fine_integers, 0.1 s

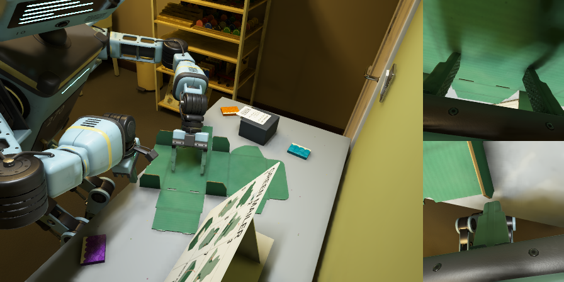R 383 -152 35, 6 13 -99, 4 -99 -13, 0. L 532 -57 18, 3 -53 -85, 100 5 0, 83. Base. Camera 659 -774 705, -6 79 -62, 99 14 7
38301,-15218,3512,-30079,-553,-910,0,53161,-5716,1809,18530,19427,-5346,8308,0,0,0

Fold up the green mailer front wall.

38461,-15307,3414,-30072,-549,-889,0,53040,-5689,626,18659,19488,-5293,8354,9,-5,-1
